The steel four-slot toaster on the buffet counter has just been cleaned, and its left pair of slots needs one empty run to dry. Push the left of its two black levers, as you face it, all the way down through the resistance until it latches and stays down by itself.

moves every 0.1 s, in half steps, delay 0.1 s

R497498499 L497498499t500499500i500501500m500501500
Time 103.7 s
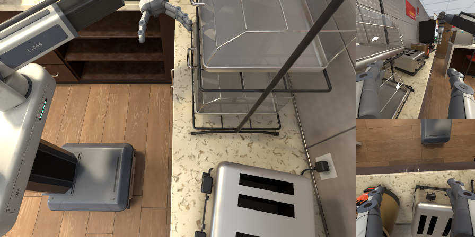C566 R480613212500600500501500600126t500425646i512574647m488574647e458561219 L491609371534507406406505467126t500575645i512426647m488426647e449607414

L495498496501498502500t500491500i500509500m500509500
L494498488501494506500t500488500i500512500m500512500
L490496471502488513500t500489500i500511500m500511500
L485498456504482521500t500492500i500511500m500511500
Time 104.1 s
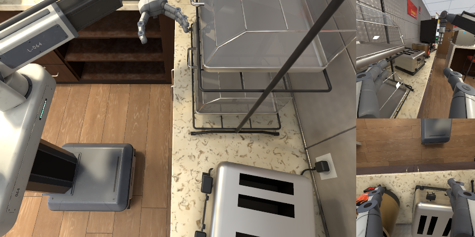C566 R480613212500600500501500600126t500425646i512574647m488574647e458561219 L490609370536509407407502464112t500565646i512436647m488436647e448607413

L483500444506476524500t500493500i500511500m500511500
L484504438505474527500t500494500i500511500m500511500
L489506434506474529500t500494500i500511500m500511500
L492508432506474529500t500494500i500511500m500511500
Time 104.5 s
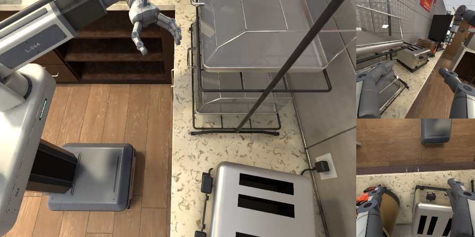C566 R480613212500600500501500600126t500425646i512574647m488574647e458561219 L488611357550521416416486447089t500556646i512450647m488450647e436602395

L496510430506474529500t500493500i500504500m500504500
L498512429506474529500t500492500i500504500m500504500
L500514426507474528500t500491500i500504500m500504500
L504516424506472526500t500502500i500501500m500501500
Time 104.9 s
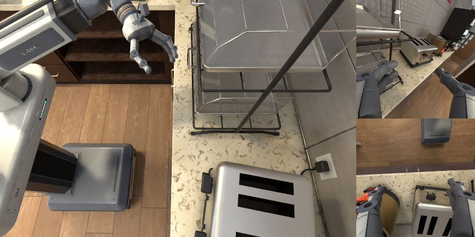C566 R480613212500600500501500600126t500425646i512574647m488574647e458561219 L488614342559536427432473432074t500547646i512456647m488456647e429598377

L509518421505472527500t500496499i500507499m500507499
L513522419506474529500t500499500i500502500m500502500
L516524416506474529500t500496500i500501500m500501500
L517526415506474529500t500499500i500499500m500499500
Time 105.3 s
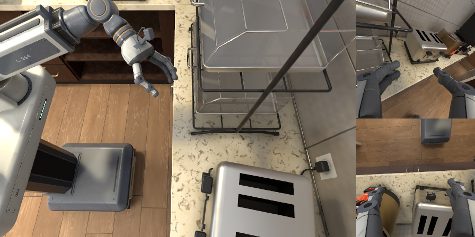C566 R480613212500600500501500600126t500425646i512574647m488574647e458561219 L491619326563550441453465419068t500545646i512460647m488460647e428595358

L519528414506472529500t500492499i500506499m500506499
L524528411506472529500t500497500i500499500m500499500
L528532409506474529500
L532536408506474529500
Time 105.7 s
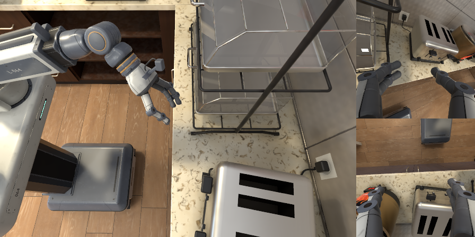C566 R480613212500600500501500600126t500425646i512574647m488574647e458561220 L495625310562563453474461412062t500541645i512462646m488462646e432594343

L533538407505474527500t500501500
L535538406505474527500
L537538409505474527500
L537538414504476525500
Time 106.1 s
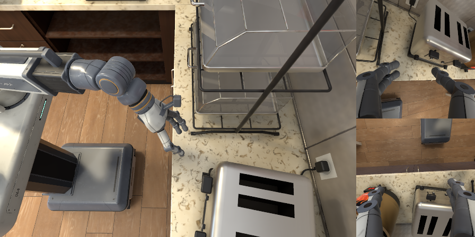C566 R480613212500600500501500600126t500425646i512574647m488574647e458561219 L502634291555576467498462408066t500542646i512459647m488459647e443593321

L531532428504480521500
L521522449503486514500
L510510475
L503502492
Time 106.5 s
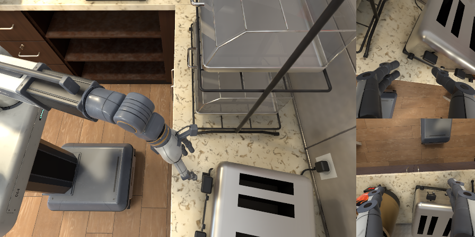C566 R480613212500600500501500600126t500425646i512574647m488574647e458561219 L508640278548584476515465408066t500542646i512459647m488459647e455594303

L498498501500500500500
hold
hold
L506496499
L518498495
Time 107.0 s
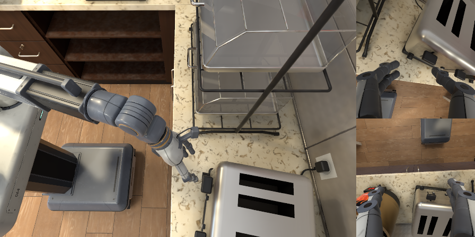C566 R480613212500600500501500600126t500425646i512574647m488574647e458561219 L509641277548584476515465408066t500542646i512459647m488459647e456594302

L533506490
L545516486
L541528488
L524540494
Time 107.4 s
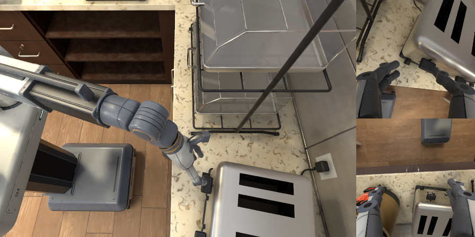C566 R480613212500600500501500600126t500425646i512574647m488574647e458561219 L516643275548584476515465408066t500542646i512459647m488459647e463595300

L508544498
L500542500
L496542502
L496546502
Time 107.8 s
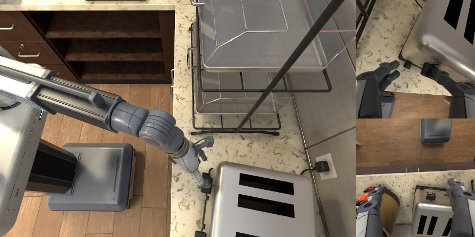C566 R480613212500600500501500600126t500425646i512574647m488574647e458561219 L519653274549584475515464408067t500543645i512459647m488459647e466604299

L497546499
L497546499t500498500
L497546499t500497500
L497546499
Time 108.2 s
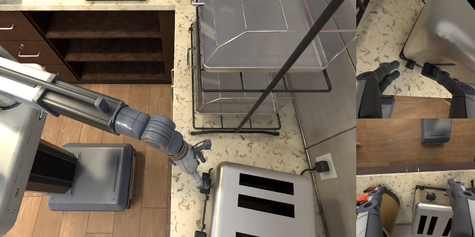C566 R480613212500600500501500600126t500425646i512574647m488574647e458562219 L519661275549583475515463408068t500544645i512459647m488459647e466611300

L497538499t500496500
L497532499
Lt500495501
L497516499t500495501
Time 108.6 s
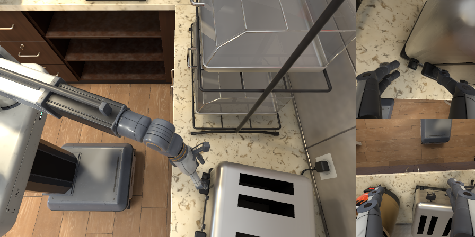C566 R480613212500600500501500600126t500425646i512574647m488574647e458562219 L519665275549583474515463408068t500544645i512459647m488459647e465615300

Lt500494501
hold
Lt500493501
L499506498t500492501
L496496497
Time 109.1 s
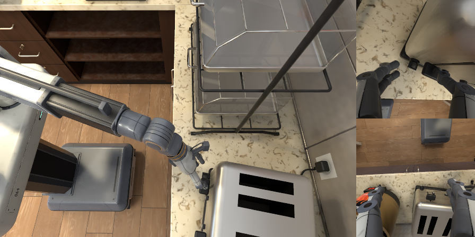C566 R480613212500600500501500600126t500425646i512574647m488574647e458562219 L519665275550583473515462409068t500545646i512459647m488459647e465615300

L488476499t500492500
L473450505t500494500i500498500m500498500
L455434509t500508500i500490500m500490500
L438438511t500521500i500482500m500482500
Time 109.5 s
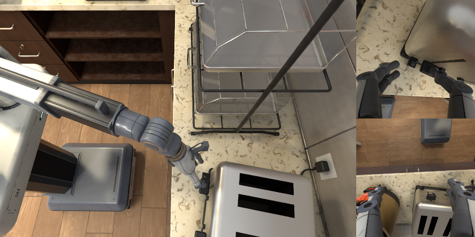C566 R480613212500600500501500600126t500425646i512574647m488574647e458561219 L515659275549584475515464408062t500538646i512458647m488458647e461608300

L429450514t500528500i500480500m500480500
L423456517t500529499i500479500m500479500
L421464517t500517499
L422470515t500508500i500490500m500490500
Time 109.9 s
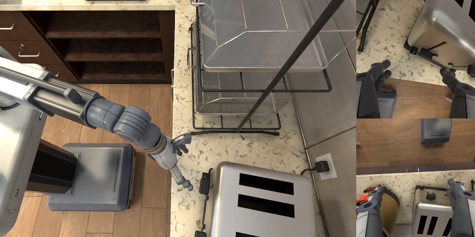C566 R480613212500600500501500600126t500425646i512574647m488574647e458561219 L503650277549584476515465408110t500565647i512437647m488437647e450602302

L435476513t500505499i500494499m500494499
L453484508t500503500i500497500m500497500
L476490506
L490496503
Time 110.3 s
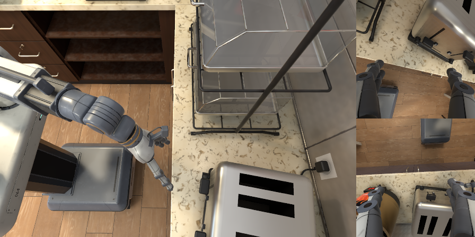C566 R480613212500600500501500600126t500425646i512574647m488574647e458561219 L490645280549584476515465408126t500576646i512427647m488427647e438599305

Lt500499500
L498498501
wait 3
L496496502
hold
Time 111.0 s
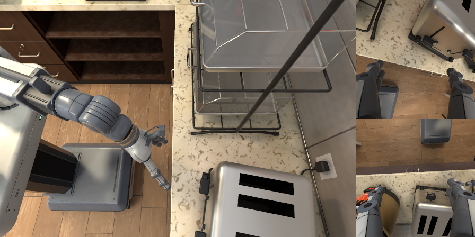C566 R480613212500600500501500600126t500425646i512574647m488574647e458561219 L489645280548584476515465408126t500575646i512426647m488426647e437598305

hold
hold
hold
hold
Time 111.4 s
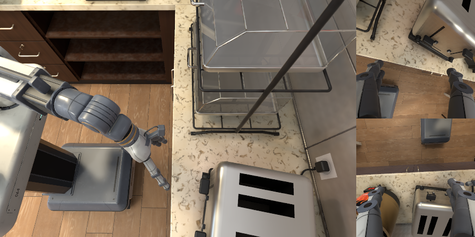C566 R480613212500600500501500600126t500425646i512574647m488574647e458561219 L489645280548584476515465408126t500575646i512426647m488426647e437598305

hold
hold
hold
hold
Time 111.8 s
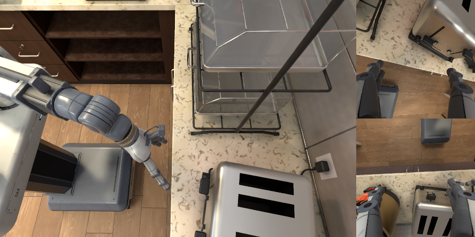C566 R480613212500600500501500600126t500425646i512574647m488574647e458561219 L489645280548584476515465408126t500575646i512426647m488426647e437598305

done
